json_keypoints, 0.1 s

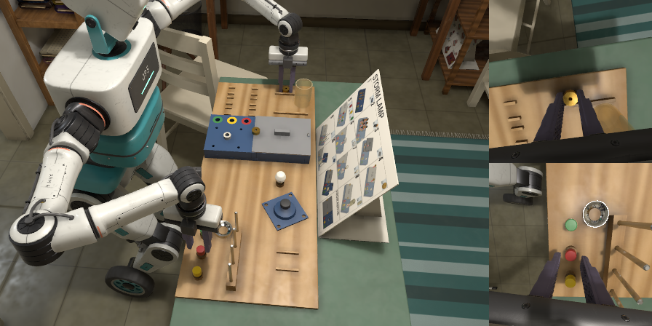R 370 -357 70, 0 0 -100, 100 -4 0, 37. L 507 344 27, 0 0 -100, 100 10 0, 24. Base. Camera 604 -866 1049, -13 63 -77, 98 19 -2
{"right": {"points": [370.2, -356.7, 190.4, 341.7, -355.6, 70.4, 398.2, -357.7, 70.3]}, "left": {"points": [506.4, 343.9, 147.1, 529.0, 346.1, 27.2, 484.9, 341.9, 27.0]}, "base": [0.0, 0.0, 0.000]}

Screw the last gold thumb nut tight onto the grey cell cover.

{"left": {"points": [506.8, 342.6, 175.1, 526.2, 344.5, 55.2, 488.6, 340.9, 55.0]}}
